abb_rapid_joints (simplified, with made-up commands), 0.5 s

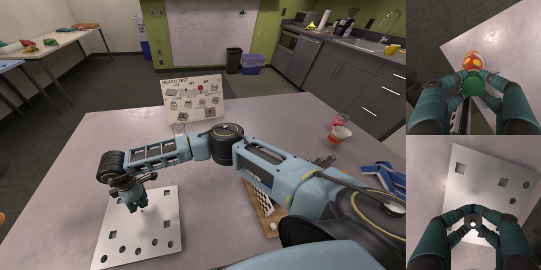R joints 74 0 -92 78 -105 85 78, 416 85 876, -1 -1 -100, -100 -3 1, 2, tips 19 -9 129, 19 9 129, -19 10 130, -19 -11 130. L joints 113 65 -93 72 -87 110 -35, 491 472 1146, 0 0 -100, 74 -67 0, 16, tips 19 16 130, 19 -16 130, -19 -13 130, -19 12 130. Torso joints 722. Base. Camera 129 -31 1425, 64 -31 -71, -43 -90 0
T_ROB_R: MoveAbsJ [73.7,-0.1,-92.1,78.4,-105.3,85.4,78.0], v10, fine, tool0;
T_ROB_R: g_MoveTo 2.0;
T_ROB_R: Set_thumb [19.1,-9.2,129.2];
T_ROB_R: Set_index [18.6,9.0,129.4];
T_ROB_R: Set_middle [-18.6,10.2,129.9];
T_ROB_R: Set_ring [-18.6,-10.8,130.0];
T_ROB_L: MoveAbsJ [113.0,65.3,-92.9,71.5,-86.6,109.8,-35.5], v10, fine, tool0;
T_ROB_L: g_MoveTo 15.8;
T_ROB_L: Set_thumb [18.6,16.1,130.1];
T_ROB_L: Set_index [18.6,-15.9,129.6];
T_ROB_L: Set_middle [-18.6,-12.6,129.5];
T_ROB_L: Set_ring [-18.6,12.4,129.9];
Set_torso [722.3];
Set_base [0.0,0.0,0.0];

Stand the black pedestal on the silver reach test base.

T_ROB_R: MoveAbsJ [69.6,-5.7,-95.4,69.0,-108.1,79.7,72.7], v100, fine, tool0;
T_ROB_R: g_MoveTo 0.0;
T_ROB_R: Set_thumb [18.2,-0.4,125.3];
T_ROB_R: Set_index [18.6,-5.9,122.5];
T_ROB_R: Set_middle [-18.6,-5.6,122.6];
T_ROB_R: Set_ring [-18.6,6.2,122.0];
T_ROB_L: MoveAbsJ [113.1,65.2,-92.9,71.5,-86.6,110.0,-35.4], v10, fine, tool0;
T_ROB_L: g_MoveTo 0.4;
T_ROB_L: Set_thumb [17.4,-8.8,117.2];
T_ROB_L: Set_index [23.6,21.1,104.6];
T_ROB_L: Set_middle [-13.6,14.5,113.5];
T_ROB_L: Set_ring [-13.6,-16.7,111.9];
Set_base [0.1,0.2,0.0];
